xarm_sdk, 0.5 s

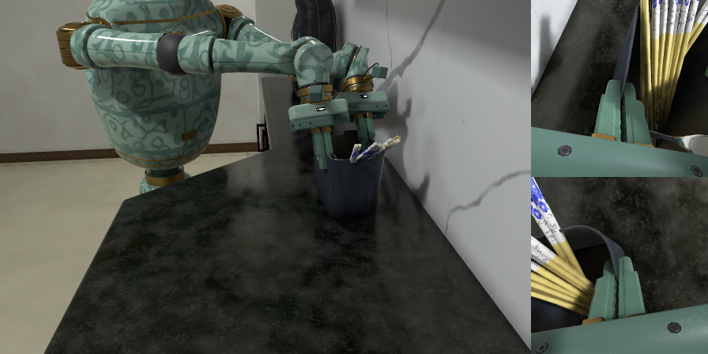R 712 -92 114, 32 -17 -93, -60 -79 -6, 2. L 736 30 120, 51 -44 -74, -60 -80 5, 2. Camera 1235 -818 479, -63 66 -40, 73 68 -3
right.set_servo_cartesian([712.4, -92.4, 114.0, -176.0, -21.1, -38.7])
right.set_gripper_position(15)
left.set_servo_cartesian([735.9, 29.7, 119.7, 176.0, -42.1, -34.6])
left.set_gripper_position(15)

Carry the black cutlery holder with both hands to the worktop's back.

right.set_servo_cartesian([713.3, -94.3, 112.2, -176.0, -21.8, -38.7])
right.set_gripper_position(247)
left.set_servo_cartesian([735.5, 30.6, 120.0, 175.1, -42.1, -33.9])
left.set_gripper_position(293)
